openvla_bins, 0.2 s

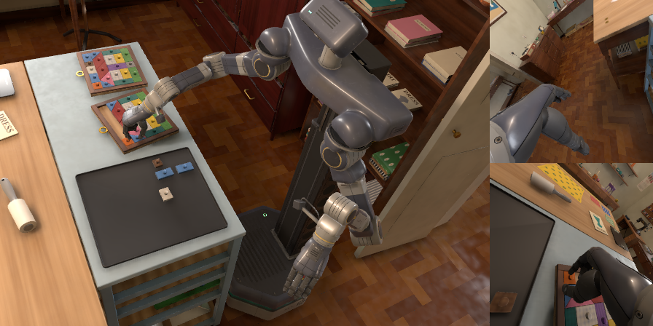R -400 -97 1632, -15 64 75, -97 5 -23, 11, tips 15 28 125, 15 65 126, 7 42 69, -10 41 61, -22 40 56. L 147 312 1254, -14 64 76, 53 -60 60, 96, tips 15 12 123, 21 -106 124, 4 -106 125, -13 -107 122, -28 -104 102. Base. Camera 1296, 14 -64 -75

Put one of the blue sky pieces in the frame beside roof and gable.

159 139 119 133 112 107 29 128 128 128 128 128 128 128 128 128 128 128 129 128 128 129 128 128 128 128 128 128 255 128 128 128 128 128 128 128 128 128 128 128 128 128 128 128 128 128 128
